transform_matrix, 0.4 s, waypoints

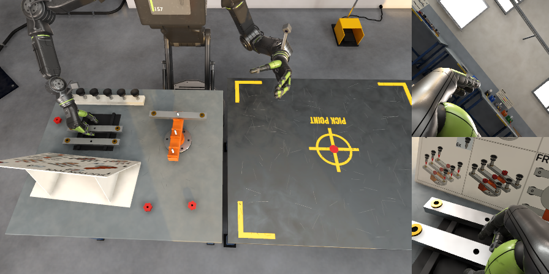R 489 -350 38, 0 50 -86, 100 1 0, 30, tips 15 16 125, 15 77 125, 6 44 74, -10 40 66, -22 39 59. L 456 354 341, 61 -78 13, -76 -62 -17, 96, tips 15 12 123, 21 -106 124, 4 -106 125, -13 -107 122, -28 -104 102. Base. Camera 989 200 965, -45 -4 -89, -5 100 -3
right matrix: -0.005 1.000 -0.004 0.489 0.864 0.007 0.503 -0.350 0.503 -0.001 -0.864 0.038; gripper: 0.030; thumb: 0.015 0.016 0.125; index: 0.015 0.077 0.125; middle: 0.006 0.044 0.074; ring: -0.010 0.040 0.066; little: -0.022 0.039 0.059
left matrix: -0.215 -0.762 0.610 0.456 -0.009 -0.623 -0.782 0.354 0.977 -0.174 0.127 0.341; gripper: 0.096; thumb: 0.015 0.012 0.123; index: 0.021 -0.106 0.124; middle: 0.004 -0.106 0.125; ring: -0.013 -0.107 0.122; little: -0.028 -0.104 0.102
base: 0.000 0.000 0.000

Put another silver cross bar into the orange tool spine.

right matrix: -0.006 1.000 -0.004 0.489 0.864 0.007 0.503 -0.350 0.503 0.000 -0.864 0.038; gripper: 0.021; thumb: 0.015 0.022 0.125; index: 0.015 0.072 0.125; middle: 0.006 0.043 0.074; little: -0.021 0.039 0.059
left matrix: -0.216 -0.762 0.610 0.456 -0.010 -0.623 -0.782 0.354 0.976 -0.175 0.127 0.341
